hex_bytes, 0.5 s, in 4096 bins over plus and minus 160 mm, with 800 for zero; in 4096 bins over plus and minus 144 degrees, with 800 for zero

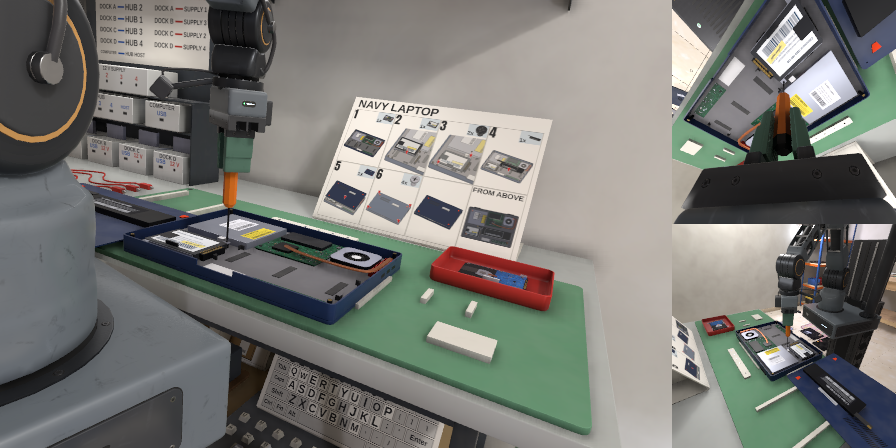R -138 107 658, 0 100 0, -50 -1 86, 18. Base. Camera 257, 3 27 96, 99 -12 0

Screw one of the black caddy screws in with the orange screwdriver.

8207D88017FF800B96E91800800800
